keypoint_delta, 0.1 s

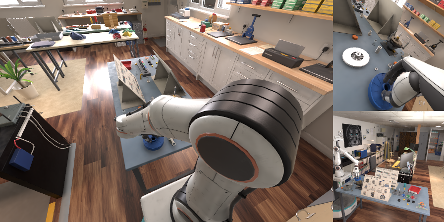R -80 644 430, 1 100 0, 61 -1 79, 25, tips 21 41 176, 34 85 178, 9 90 177, -14 61 80, -31 59 72. Base. Head -22 45. Camera 689, 0 71 71, 100 0 0

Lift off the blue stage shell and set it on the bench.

R500501500502501503497501496t500499500i500501500m500500500r500500500l501500500 B500500500
